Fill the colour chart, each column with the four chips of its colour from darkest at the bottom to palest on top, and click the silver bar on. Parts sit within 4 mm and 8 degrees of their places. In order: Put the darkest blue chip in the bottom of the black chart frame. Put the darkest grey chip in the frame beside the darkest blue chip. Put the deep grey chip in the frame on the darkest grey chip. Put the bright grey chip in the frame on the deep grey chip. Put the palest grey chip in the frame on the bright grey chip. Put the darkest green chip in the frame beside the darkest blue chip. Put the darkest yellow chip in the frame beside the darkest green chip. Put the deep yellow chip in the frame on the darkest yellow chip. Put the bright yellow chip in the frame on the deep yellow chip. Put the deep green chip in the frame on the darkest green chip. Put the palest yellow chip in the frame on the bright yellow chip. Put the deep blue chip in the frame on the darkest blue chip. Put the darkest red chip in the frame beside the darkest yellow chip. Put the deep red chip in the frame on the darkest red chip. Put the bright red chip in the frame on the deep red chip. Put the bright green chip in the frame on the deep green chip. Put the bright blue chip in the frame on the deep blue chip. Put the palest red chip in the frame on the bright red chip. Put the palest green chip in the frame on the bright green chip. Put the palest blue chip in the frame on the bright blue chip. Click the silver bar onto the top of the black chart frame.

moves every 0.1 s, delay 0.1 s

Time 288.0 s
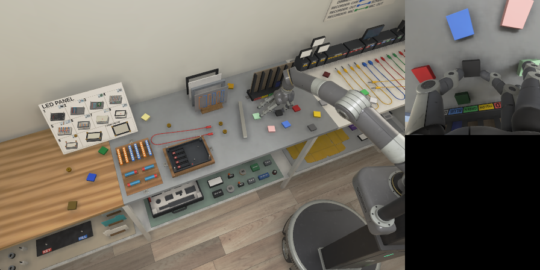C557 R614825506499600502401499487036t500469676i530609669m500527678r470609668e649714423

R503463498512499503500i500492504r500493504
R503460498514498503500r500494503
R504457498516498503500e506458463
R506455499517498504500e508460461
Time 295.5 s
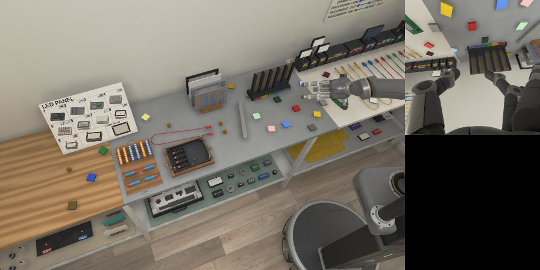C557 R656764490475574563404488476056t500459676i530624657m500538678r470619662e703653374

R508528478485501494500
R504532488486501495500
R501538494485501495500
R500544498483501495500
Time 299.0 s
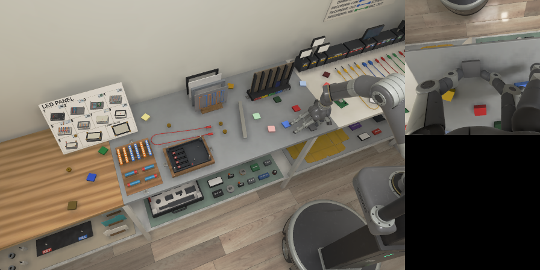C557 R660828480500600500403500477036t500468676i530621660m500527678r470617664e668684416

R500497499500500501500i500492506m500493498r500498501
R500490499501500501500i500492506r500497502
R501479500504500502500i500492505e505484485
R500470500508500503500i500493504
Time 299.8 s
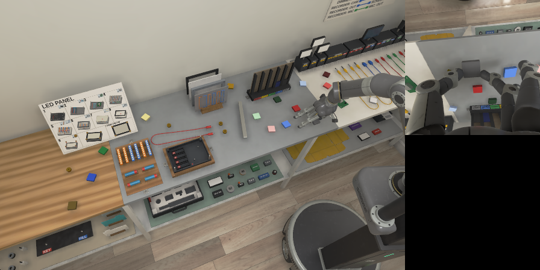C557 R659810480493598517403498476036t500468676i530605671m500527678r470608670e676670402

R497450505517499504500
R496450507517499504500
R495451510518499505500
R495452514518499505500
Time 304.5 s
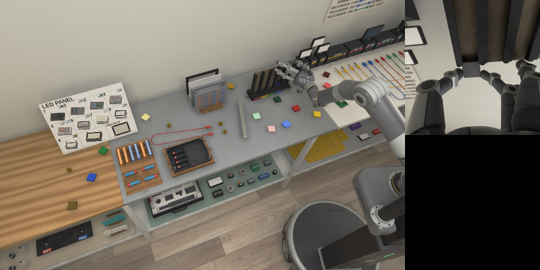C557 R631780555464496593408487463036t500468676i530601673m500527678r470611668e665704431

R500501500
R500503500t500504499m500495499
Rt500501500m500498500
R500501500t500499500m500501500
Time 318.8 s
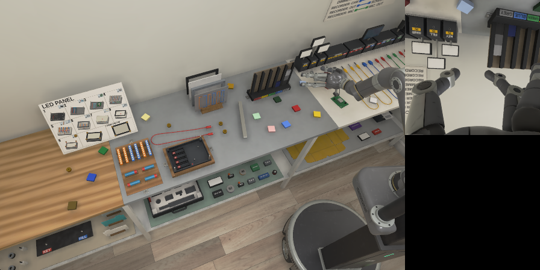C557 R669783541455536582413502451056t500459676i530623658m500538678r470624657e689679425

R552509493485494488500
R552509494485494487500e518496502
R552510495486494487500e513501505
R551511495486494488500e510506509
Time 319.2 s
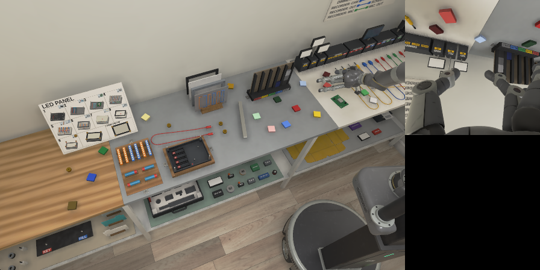C557 R691787537457560568419507442056t500459676i530624657m500538678r470624657e699676425

R551512495486494488500
R552512495486494487500
R551512496486494487500
R550514496486494488500
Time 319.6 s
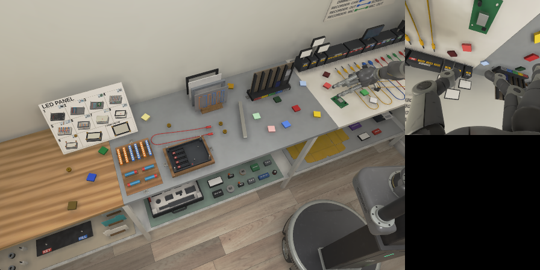C557 R714793535464579550426509433056t500459676i530624657m500538678r470624657e702679430

R549515496486494488500
R549516497486494487500
R548517497486494487500
R547519497487494488500
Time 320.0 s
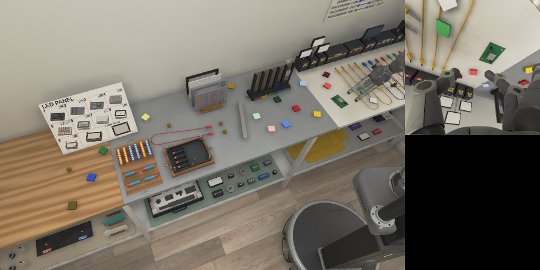C557 R736799533476593529435506424056t500459676i530624657m500538678r470624657e706689439

R545521497487494488500
R540522497488495489500
R532522498490496490500
R522520499493497492500
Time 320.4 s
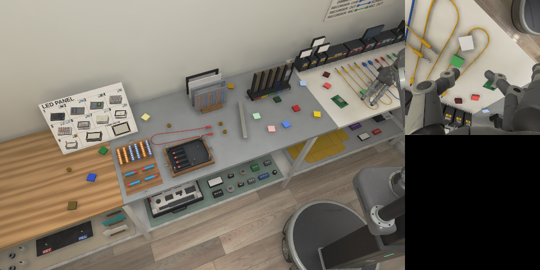C557 R756809531491599508443501418056t500459676i530624657m500538678r470624657e711703449

R513518499496498495500
R506512499498499497500
R502507500
R500503501500500499500
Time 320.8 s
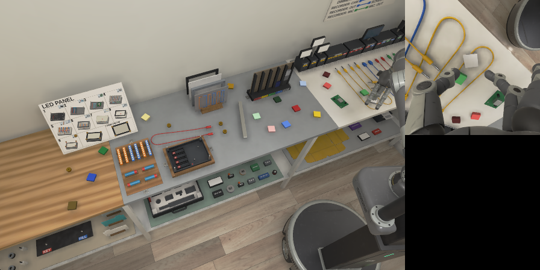C557 R763816530499600500446499416056t500459676i530624657m500538678r470624657e713712453

hold
hold
hold
hold
R501506499500499500500
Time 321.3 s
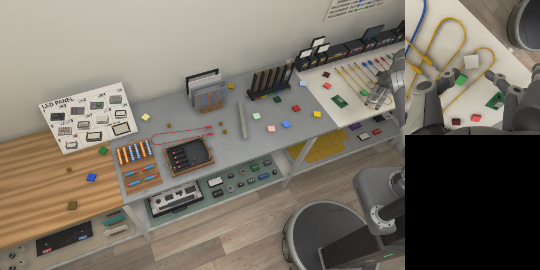C557 R763817530499600500446500416056t500459676i530624657m500538678r470624657e712713454

R502512499499499500500
R502517499499499500500
R501519500t500505500m500496500
R500518500m500495500
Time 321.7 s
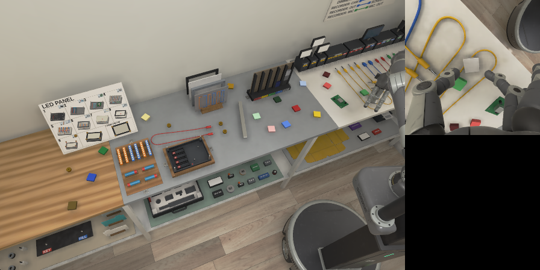C557 R764823530499600499447499415056t500459676i530624657m500538678r470624657e713715455

R500513500t500506500m500495500
R500508500t500506500m500495500
R500505499t500506500m500495500
Rt500506500m500495500
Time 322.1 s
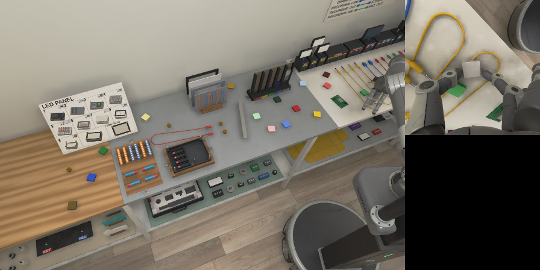C557 R764828530500600499447499415044t500465676i530624657m500532678r470624657e713719456

Rt500506500m500495500
Rt500506500m500495500
Rt500502499m500498499
Rt500505498i500497503m500494498r500497503
Ri500494505m500493498r500494505
R500502499t500506498i500493506m500492498r500493506
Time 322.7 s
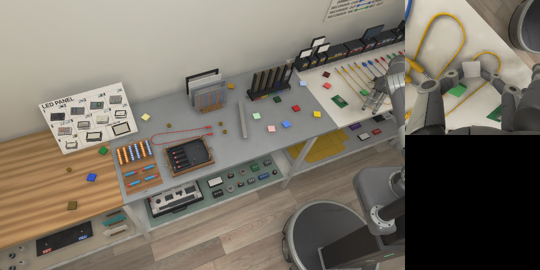C557 R764828530500600500447500415037t500468676i530624657m500528678r470624657e713719456

Ri500492506r500492506
R500501499i500492506r500492506
R499496499500500501500i500492506r500492506
R498489499i500492505r500492505
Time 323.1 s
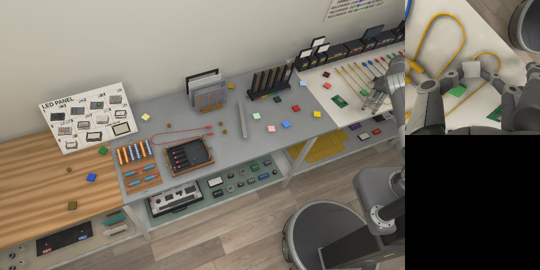C557 R764828530500600500447500415036t500469676i530615664m500528678r470615664e713719456

R496479499503501503500i500492505r500492505
R492471499505502505500i500492505r500492505
R485465499507503507500i500493504r500493504
R477462499510504508500
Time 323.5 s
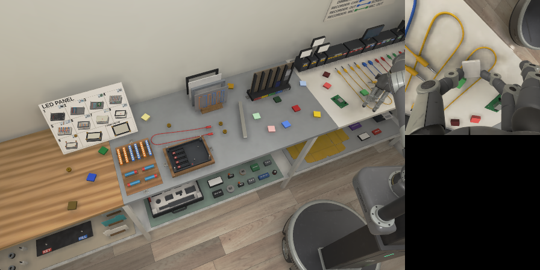C557 R762820530495600504446501416036t500469676i530606671m500528678r470606670e712711453

R470462498511504509500
R464464497511504510500
R460468498512504510500
R458471498512504510500
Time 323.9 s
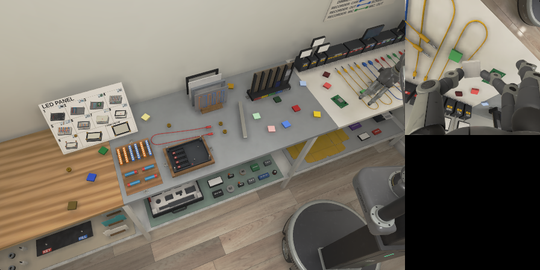C557 R749803529483596521440507420036t500469676i530601673m500528678r470601673e708693443

R456473498511505511500
R455475499511505511500
R454477499512504510500
R454478499512504510500
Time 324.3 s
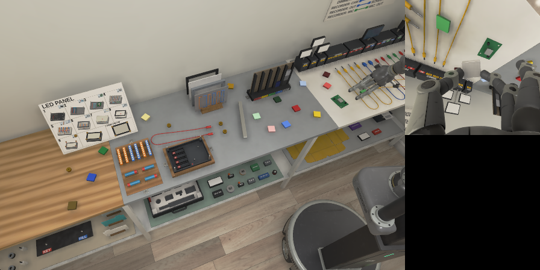C557 R729791529471587540433511427036t500469676i530601673m500528678r470601673e705679430

R453480500512504510500e495481476
R452482501512504511500e495484478
R451483501512504511500e496487481
R451483501513505510500e495490483
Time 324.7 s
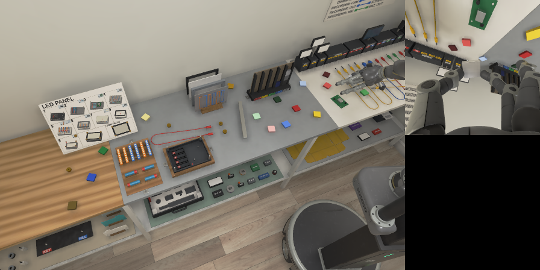C557 R708782530462573557426513434036t500469676i530601673m500528678r470601673e703670419

R451485502513505510500e492493487
R450487503512504510500e488498492
R450488504512504510500
R449489505513505510500
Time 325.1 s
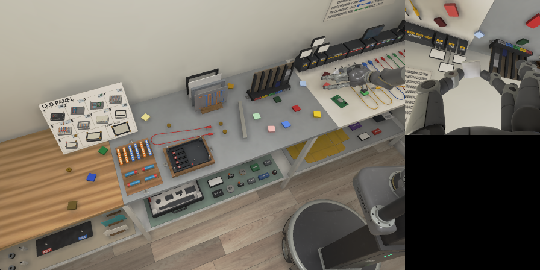C557 R686775531457555572419513442036t500469676i530601673m500528678r470601673e699667413

R449490507513505510500
R450492509513505510500
R450494511513505511500
R450496514514504511500
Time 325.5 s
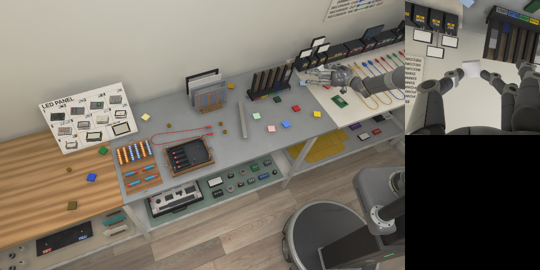C557 R663770534456534583414510450036t500469676i530601673m500528678r470601673e689670413

R450500518514504510500
R452504522513505510500
R460508524512505509500
R469510524510504508500
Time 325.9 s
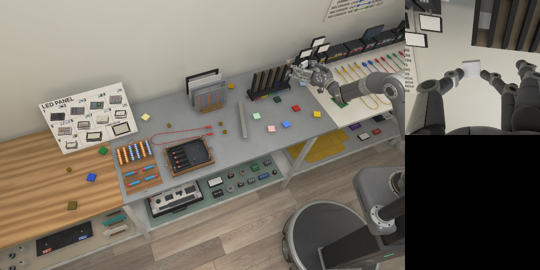C557 R642769541459511590409505458036t500469676i530601673m500528678r470601673e676682420

R479511521508502506500
R487510517506501504500
R494507511504501503500
R497504506
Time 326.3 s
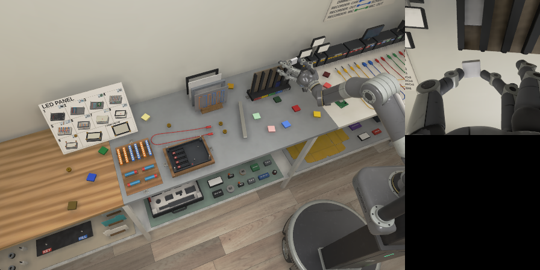C557 R631773550463497593407501463036t500469676i530601673m500528678r470601673e668696428

hold
R500500501
hold
hold
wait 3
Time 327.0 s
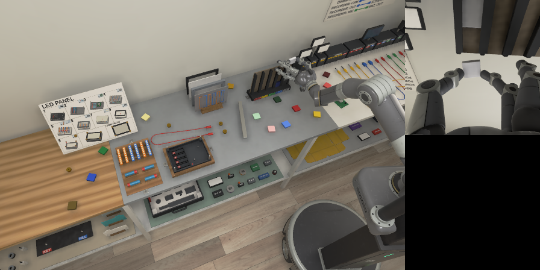C557 R630774552463495593407500463036t500469676i530601673m500528678r470601673e667699430

R501504503501499501500
R502508505
R502509504501499501500
R500506501
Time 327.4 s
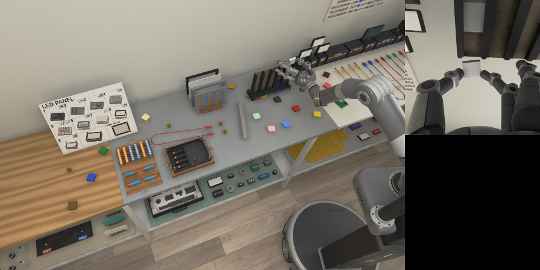C557 R631776554462494592407499462036t500469676i530601673m500528678r470601673e667701431

R499503499500500501500
R498501499499500503500
R500502500497500508500
R502502502495500511500
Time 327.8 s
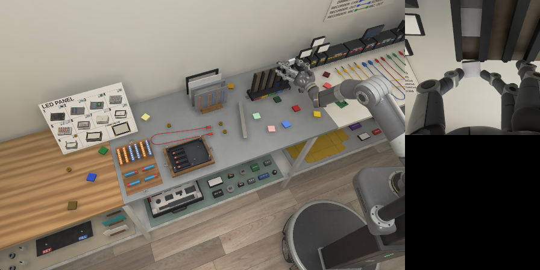C557 R630778553462493592408495462036t500469676i530601673m500528678r470601673e667703432

R502501503497499508500
R500500503499499503500
R499502502499500500500
R500503500498500499500
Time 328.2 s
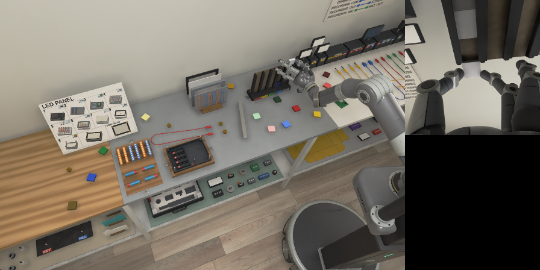C557 R631779555462493592409485462036t500469676i530601673m500528678r470601673e669703434

hold
hold
hold
R500500500
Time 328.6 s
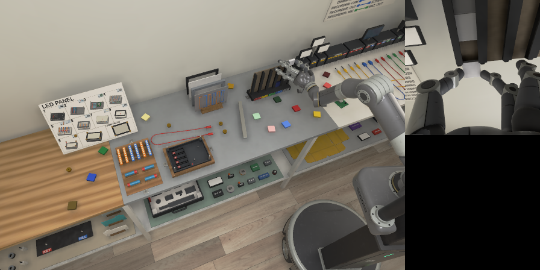C557 R631779555462495592409485462036t500469676i530601673m500528678r470601673e669703434

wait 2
R500501500
R500503500t500504499i500499501m500494498r500499501
Rt500501500i500499500m500498500r500499500
R500501500t500499500i500500499m500501500r500500499
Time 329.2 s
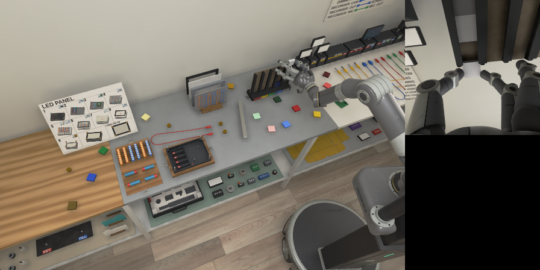C557 R631780555462495592409485462036t500469676i530601673m500528678r470601673e669703434

Rt500498500i500501500m500502500r500501500
R501500498t500497500m500503500
R504496491498500499500t500496500m500504500
R507491483496500498500t500493500i500511494m500508500r500511494
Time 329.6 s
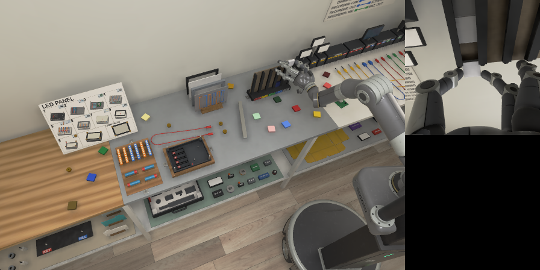C557 R631780554462495592409485462040t500467676i530602673m500530678r470602673e669703434

R509484475492499495500i500515490r500515490
R509481470488498493500t500495500i500513491m500505500r500514490
R509477467485498492500i500509493r500510492
R508475465484497491500i500509492r500509493
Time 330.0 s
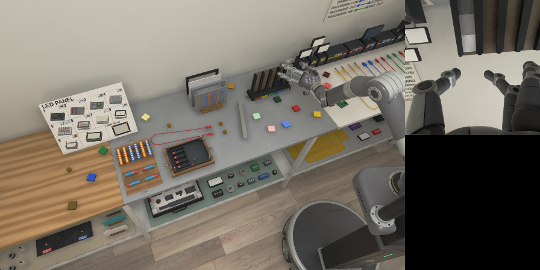C557 R634775544461508592408487462053t500461676i530614665m500537678r470615665e672689425

R505474466483497490500i500507494r500507494
R499474467483498490500i500505495
R489475470483498490500
R478481474483497491500i500502499
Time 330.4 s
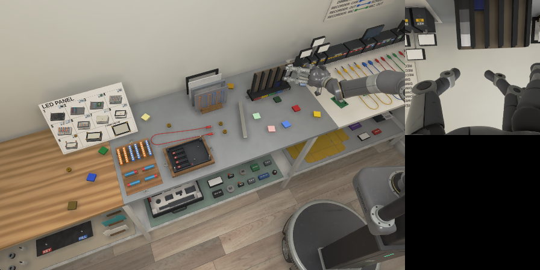C557 R636765529461534585408491461055t500460676i530623658m500538678r470622660e683668405

R470495484482497491500r500503497
R465511494482498490500r500503497
R468523501483498490500r500503497
R473531503484497490500r500503497
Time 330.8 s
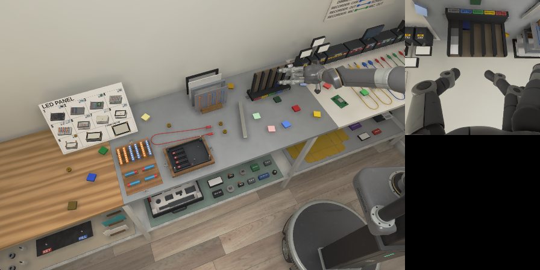C557 R625763521464560572409495459055t500460676i530625656m500538678r470619662e685664399

R481535506484498491500r500506494
R484537506483498491500
R486539504483497491500
R489540504484497492500
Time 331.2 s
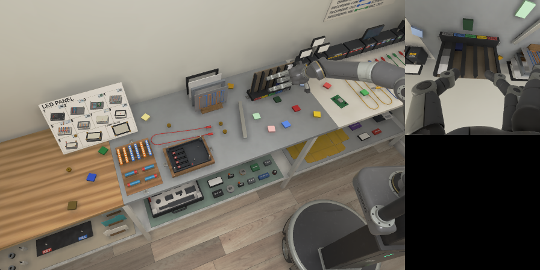C557 R615778523473580553410498457055t500460676i530625657m500538678r470618663e680674413

R492541504484497492500
R494541503484498491500
R496538502485498492500
R497532501488498493500
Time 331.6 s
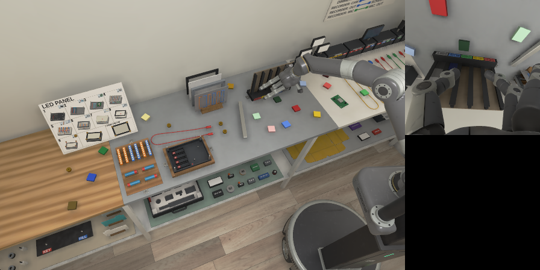C557 R611797524484594531411500454055t500460676i530625657m500538678r470619662e674691429

R499526501491498495500
R498520501493499496500
R499513501496500498500
R500507500498500499500
